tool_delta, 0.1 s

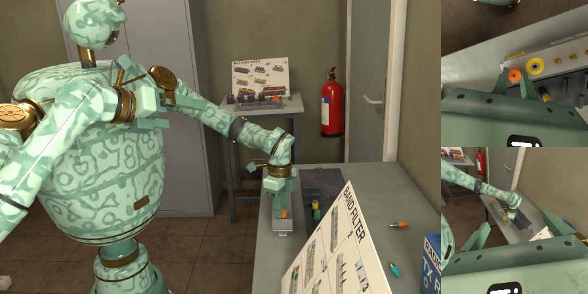R -105 192 757, 70 36 62, 71 -43 -56, 110. L 124 557 954, 0 100 0, 63 0 78, 25. Camera 1469, -3 34 94, 100 10 0

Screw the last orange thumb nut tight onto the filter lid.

R500500500 L500499500500500500513
